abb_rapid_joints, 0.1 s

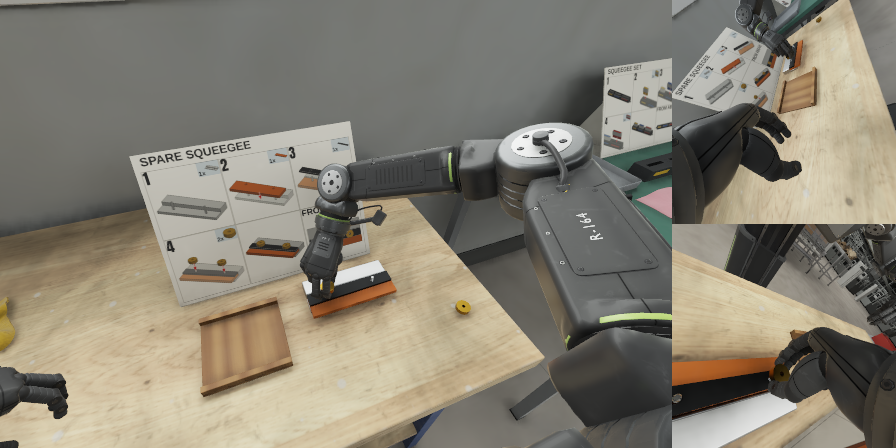R joints 95 36 -116 86 136 -72 -104, 461 -133 930, 0 0 -100, -73 68 0, 20, tips 13 21 104, 20 53 105, 5 55 105, -9 36 47, -19 36 42. L joints 119 101 -121 138 96 -57 -19, 342 270 1011, 0 0 -100, -57 82 0, 34, tips 12 -16 104, 20 -62 105, 5 -62 105, -8 -34 56, -18 -33 50. Torso joints 747. Base. Head -20 43. Camera 131 -28 1422, 69 -25 -68, -34 -94 0
T_ROB_R: MoveAbsJ [95.3,35.9,-116.4,85.5,135.8,-71.6,-104.2], vmax, fine, tool0;
T_ROB_R: g_MoveTo 20.0;
T_ROB_R: Set_thumb [12.8,21.5,104.3];
T_ROB_R: Set_index [19.5,53.2,105.1];
T_ROB_R: Set_middle [5.4,54.8,105.3];
T_ROB_R: Set_ring [-8.9,35.8,47.1];
T_ROB_R: Set_little [-18.6,35.6,42.4];
T_ROB_L: MoveAbsJ [119.2,100.5,-120.8,138.2,96.4,-56.9,-19.3], vmax, fine, tool0;
T_ROB_L: g_MoveTo 33.6;
T_ROB_L: Set_thumb [12.4,-16.2,104.3];
T_ROB_L: Set_index [20.0,-62.4,105.4];
T_ROB_L: Set_middle [5.4,-62.3,105.1];
T_ROB_L: Set_ring [-8.2,-34.0,55.5];
T_ROB_L: Set_little [-17.7,-33.2,49.9];
Set_torso [746.9];
Set_base [0.0,0.0,0.0];
Set_head [-20.2,43.0];

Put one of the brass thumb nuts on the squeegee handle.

T_ROB_R: MoveAbsJ [94.5,35.5,-116.4,84.8,135.5,-71.4,-104.6], vmax, fine, tool0;
T_ROB_R: g_MoveTo 5.0;
T_ROB_R: Set_thumb [13.5,33.3,101.5];
T_ROB_R: Set_index [18.7,47.6,103.6];
T_ROB_R: Set_middle [5.1,49.8,103.6];
T_ROB_R: Set_ring [-9.0,36.0,47.2];
T_ROB_R: Set_little [-18.3,35.6,42.2];
T_ROB_L: Set_thumb [12.5,-16.2,104.4];
T_ROB_L: Set_index [20.0,-61.7,105.4];
T_ROB_L: Set_middle [5.5,-62.4,105.2];
T_ROB_L: Set_ring [-8.2,-33.6,55.2];
T_ROB_L: Set_little [-18.3,-33.3,49.1];
Set_base [0.1,0.0,0.0];
